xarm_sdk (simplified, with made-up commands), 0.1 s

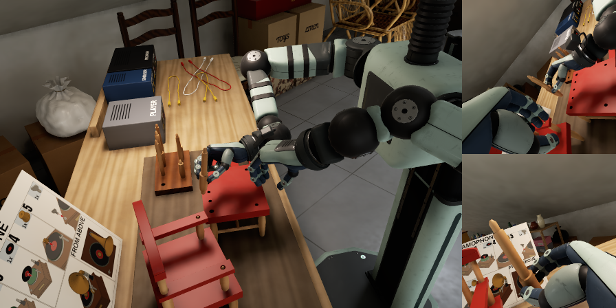R 559 48 206, 64 71 -30, 77 -62 17, 14, tips 12 25 104, 20 52 105, 6 52 105, -8 36 47. L 442 188 285, 15 -14 -98, -70 68 -21, 20, tips 13 -23 105, 18 -56 106, 4 -56 105, -10 -56 102. Base. Camera 585 665 714, -11 -80 -59, -98 18 -6
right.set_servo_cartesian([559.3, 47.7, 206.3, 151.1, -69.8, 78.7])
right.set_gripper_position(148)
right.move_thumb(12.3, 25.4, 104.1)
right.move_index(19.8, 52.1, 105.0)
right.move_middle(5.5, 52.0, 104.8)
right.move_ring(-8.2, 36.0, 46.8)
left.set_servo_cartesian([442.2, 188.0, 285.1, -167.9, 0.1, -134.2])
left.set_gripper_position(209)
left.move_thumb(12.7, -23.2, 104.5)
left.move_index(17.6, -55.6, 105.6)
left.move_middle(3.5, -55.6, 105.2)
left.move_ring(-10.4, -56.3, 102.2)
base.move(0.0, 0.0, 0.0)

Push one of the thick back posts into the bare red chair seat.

right.set_servo_cartesian([553.9, 56.8, 200.9, 167.7, -74.1, 56.1])
right.set_gripper_position(3)
right.move_thumb(12.9, 38.4, 100.1)
right.move_index(19.1, 46.7, 103.4)
right.move_middle(4.7, 45.9, 102.2)
left.set_servo_cartesian([442.1, 188.1, 285.2, -167.9, 0.1, -134.3])
left.set_gripper_position(214)
left.move_index(17.6, -55.8, 105.6)
left.move_middle(3.5, -56.4, 105.4)
left.move_ring(-10.5, -56.5, 102.2)
base.move(0.3, 0.0, 0.0)
